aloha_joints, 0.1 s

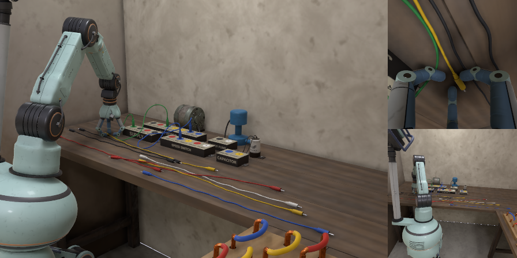R joints -28 27 99 -1 41 -89, 434 257 0, 1 9 -100, -46 89 8, 31, tips 0 -23 131, 20 12 132, -20 12 133. Torso joints 134. Base. Camera -760 -1315 560, 72 64 -26, 66 -75 -1
[-0.481, 0.473, 1.722, -0.024, 0.718, -1.555, 0.22, 0.000, -0.023, 0.131, 0.020, 0.012, 0.132, -0.020, 0.012, 0.133, 0.134, 0.000, 0.000, 0.000]

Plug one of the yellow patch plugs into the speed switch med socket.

[-0.480, 0.480, 1.722, -0.013, 0.713, -1.565, 0.15, 0.000, -0.019, 0.132, 0.016, 0.009, 0.132, -0.015, 0.009, 0.132, 0.134, 0.000, 0.000, 0.000]
